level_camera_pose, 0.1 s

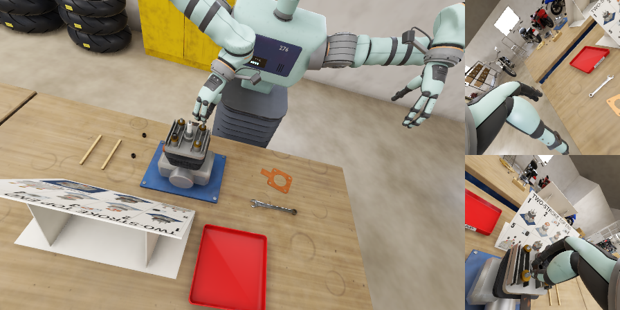R 8 412 422, -7 99 -8, -60 -11 -79, 5, tips 12 31 104, 20 49 105, 5 49 105. L 501 268 408, 0 100 0, 15 0 99, 81, tips 13 10 103, 18 -89 104, 3 -90 105. Base. Camera 665, 17 79 59, 98 -20 0
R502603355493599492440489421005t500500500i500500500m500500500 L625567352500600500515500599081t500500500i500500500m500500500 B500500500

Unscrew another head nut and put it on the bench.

R502602355493599492440489421000t501510497i499496499m500496498
